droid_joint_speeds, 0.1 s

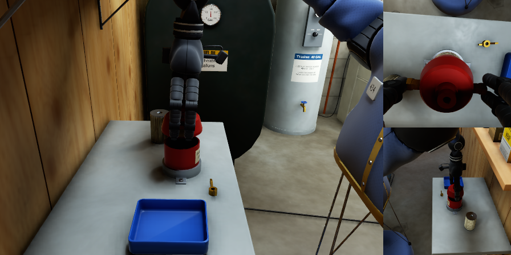R joints 131 21 -110 124 -65 25 97, 582 7 134, 6 0 -100, -10 100 0, 116, tips 0 -72 177, 15 66 178, -15 68 178. Torso joints 459. Camera 511 631 389, 7 -91 -41, -100 -9 2

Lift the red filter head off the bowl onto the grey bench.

[0.22, 0.09, 0.08, -0.07, -0.11, 0.30, -0.13, 0.33, 0.000, 0.000, 0.000, 0.000, 0.000, 0.000, 0.000, 0.000, 0.000, -0.008]
